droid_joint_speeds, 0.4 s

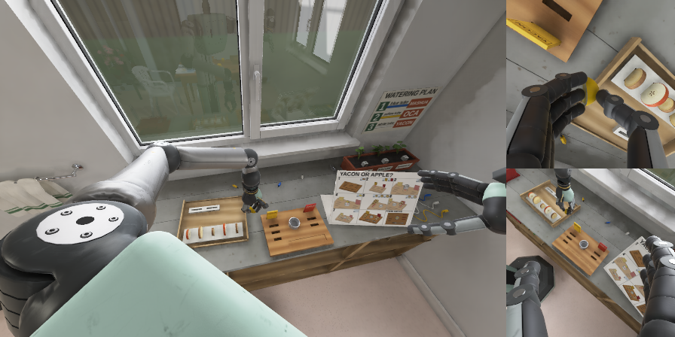R joints 66 67 -42 116 -71 23 146, 514 -186 1295, 21 72 -66, 98 -10 19, 126, tips 0 -75 145, 23 74 147, 0 74 147, -23 74 147. L joints 59 47 -83 90 -74 -19 111, 488 273 900, -2 -2 -100, -95 31 1, 12, tips 0 16 145, 23 -13 146, 0 -14 146, -23 -13 146. Torso joints 908. Base. Head 31 46. Camera 124 41 1635, 59 36 -72, 52 -85 0

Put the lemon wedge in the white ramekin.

[0.00, 0.00, 0.00, 0.00, 0.00, 0.00, 0.00, 0.00, 0.000, 0.000, 0.000, 0.000, 0.000, 0.000, 0.000, 0.000, 0.000, 0.000, 0.000, 0.000, 0.19, -0.40, -0.21, -0.26, -0.01, 0.07, -1.18, 1.00, 0.000, 0.000, 0.000, 0.000, 0.000, 0.000, 0.000, 0.000, 0.000, 0.000, 0.000, 0.000, 0.001, 0.000, 0.000, 0.000, 0.00, 0.00]
